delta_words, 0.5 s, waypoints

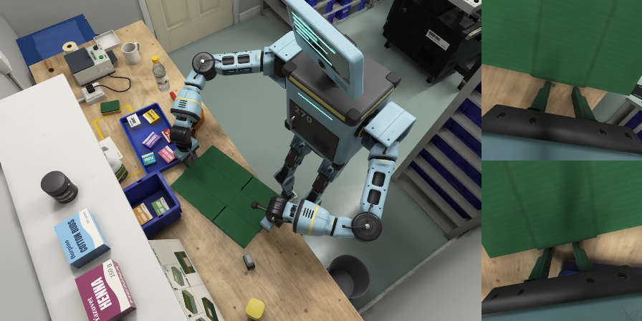R -263 1385 769, 6 100 -5, -65 0 -76, 41. L 92 1384 464, -7 100 6, 64 -1 77, 41. Base. Camera 1398, -2 87 49, 100 2 0

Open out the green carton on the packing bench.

R right 11 up 13 near 8 tipaway 0 L left 9 up 2 away 7 tipleft 1 B500500500
